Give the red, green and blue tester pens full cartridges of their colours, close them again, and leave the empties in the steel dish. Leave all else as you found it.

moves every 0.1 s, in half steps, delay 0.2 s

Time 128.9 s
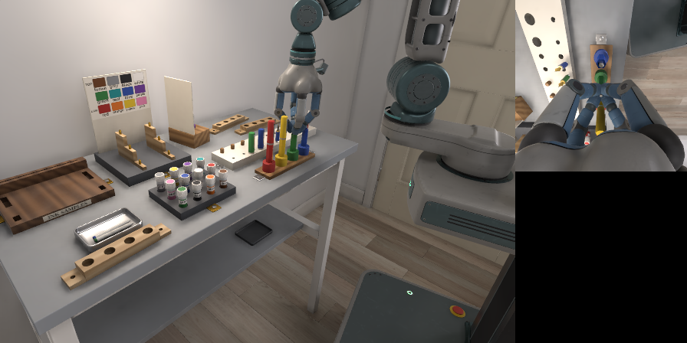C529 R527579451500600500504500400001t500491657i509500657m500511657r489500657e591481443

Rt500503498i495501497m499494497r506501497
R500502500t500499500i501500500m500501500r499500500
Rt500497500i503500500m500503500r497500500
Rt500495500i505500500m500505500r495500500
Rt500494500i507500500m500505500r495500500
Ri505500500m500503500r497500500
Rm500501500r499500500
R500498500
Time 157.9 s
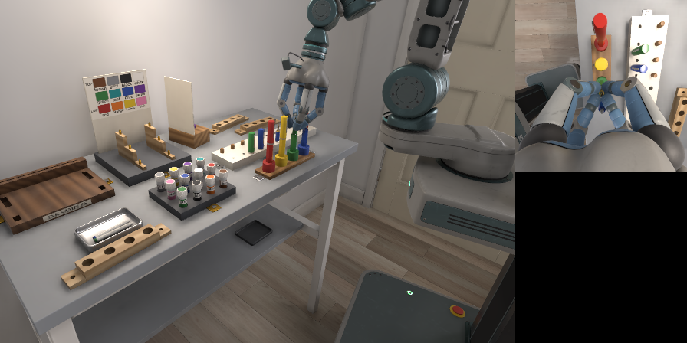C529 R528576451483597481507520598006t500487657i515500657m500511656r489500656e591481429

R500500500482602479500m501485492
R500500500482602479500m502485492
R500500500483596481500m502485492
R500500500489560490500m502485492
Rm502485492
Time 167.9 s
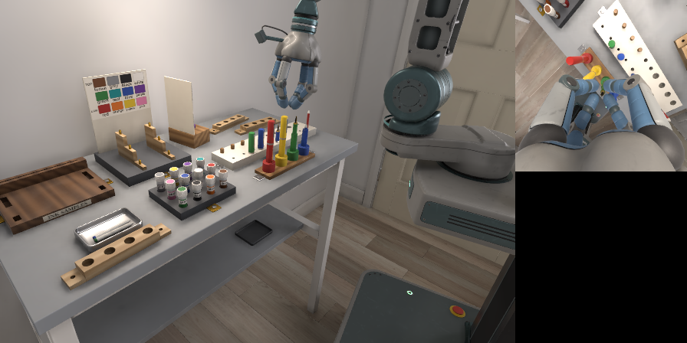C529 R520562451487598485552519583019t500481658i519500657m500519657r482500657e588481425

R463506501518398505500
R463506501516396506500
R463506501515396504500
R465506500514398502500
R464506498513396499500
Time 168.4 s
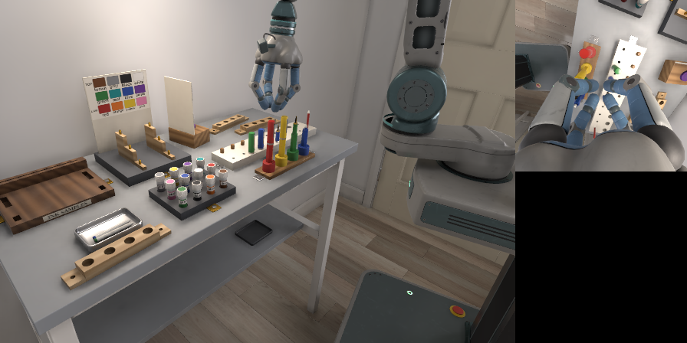C529 R510564451494600492450503587019t500481658i519500657m500519657r482500657e579481432

R465506500513396499500
R465506500510400498500
R469508499507410497500
R478522499505438498500
R489534500502466499500
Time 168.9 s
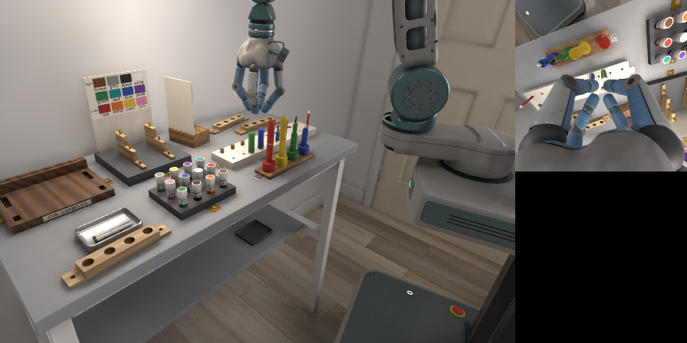C529 R501566451499600499402499520019t500481658i519500657m500519657r482500657e571483435

R497524499500486500500
hold
hold
R500500500
hold
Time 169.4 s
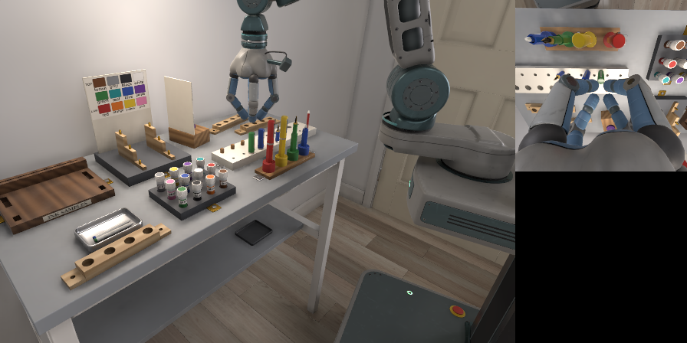C529 R499571451500600500400500496019t500481658i519500657m500519657r482500657e566485436

hold
hold
R500522500t500497500i503500500m500503500r497500500
R502548499
R500558500i502500500
R500556500
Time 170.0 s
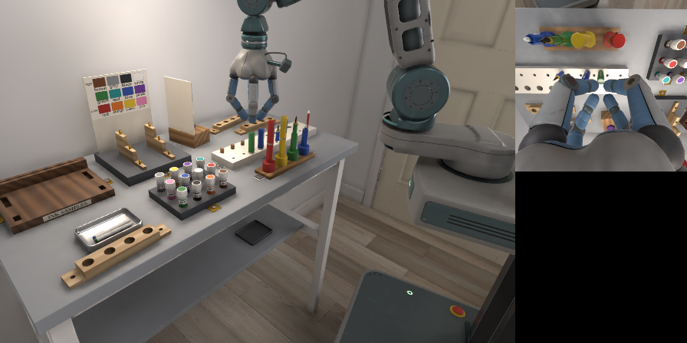C529 R499573451500600500400500497020t500481658i519500657m500519657r481500657e566485437

R500544500
R502528499
R500512500
R500504500
hold
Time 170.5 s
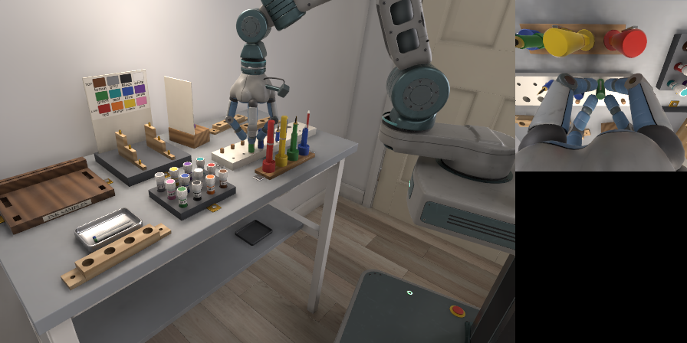C529 R499586451500600500400500497024t500478658i521500657m500522657r479500657e561487438

hold
Rt500505500i495500500m500496500r504500500
hold
Rt500505500i495500500r504500500
Rt500505500i495500500m500496500r504500500
Rt500505500i495500500m500496500r504500500
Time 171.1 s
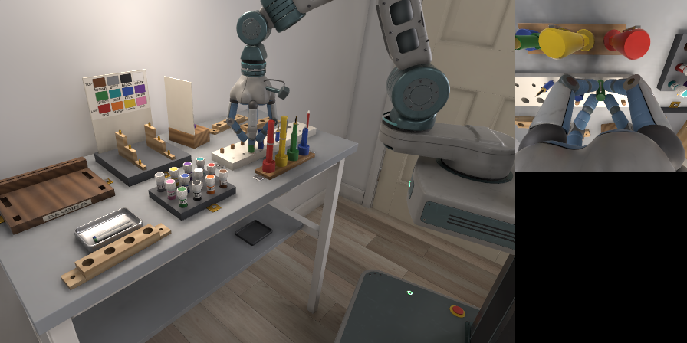C529 R499586451500600500400500497018t500482658i518500657m500519657r481500657e561487438

Rt500501499i499500499m500501500r501500500
Rt500509494i487500492m500488493r513500493
Rt500517489i474500483m500475484r525500484
Rt500522486i467500476m500467477r533500476
Ri468500477m500468478r532500477
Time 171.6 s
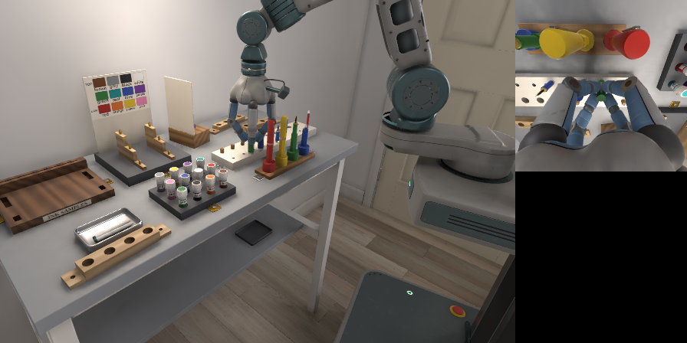C529 R499586451500600500400500497012t500486657i515500657m500517657r484500657e561487438

hold
Rr531500478
hold
R500496500
R500476500
R500452500
R500430500
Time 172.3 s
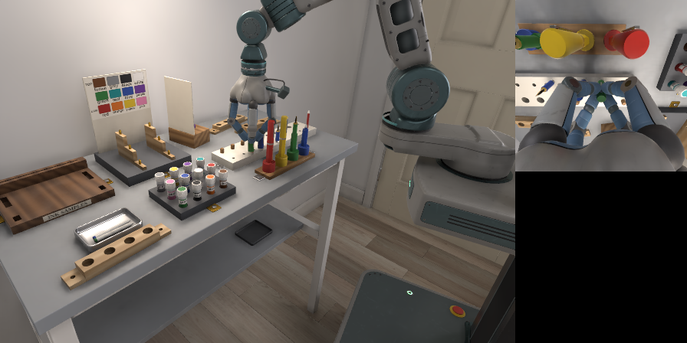C529 R499585451500600500400500497010t500487656i514500656m500515656r485500656e561487438

R503416501
R507410501e528488485
R517414499
R540432497
R566452501
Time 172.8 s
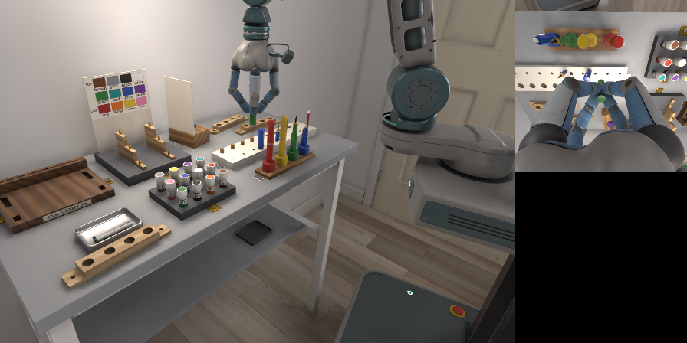C529 R500564451500600500400500496010t500487656i514500656m500515656r485500656e568484435

R583470500
R587484499
R580498497
R567508499
R539520500t500520488r532501477
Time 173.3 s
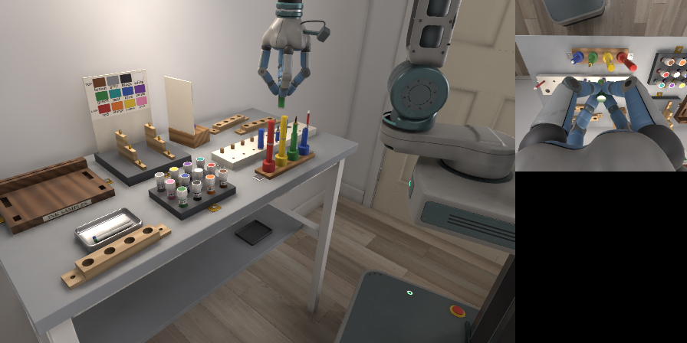C529 R519555451499600500400499497010t500487656i514500656m500515656r485500656e587481432

R515528500
R503532501
R500528500
hold
R500504500
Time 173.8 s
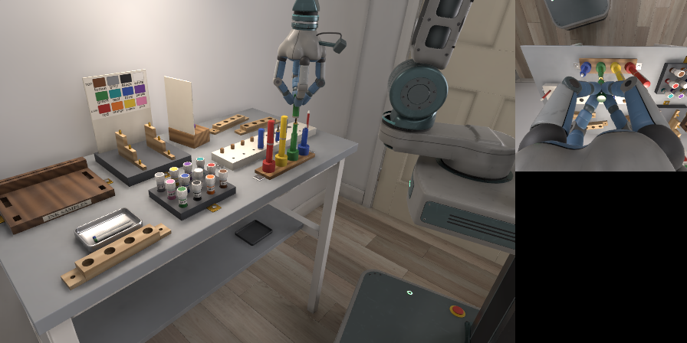C529 R527561451500600500400500497010t500487656i514500656m500515656r485500656e594481431

hold
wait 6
R502504499
R502508499
R502508499
R500508500
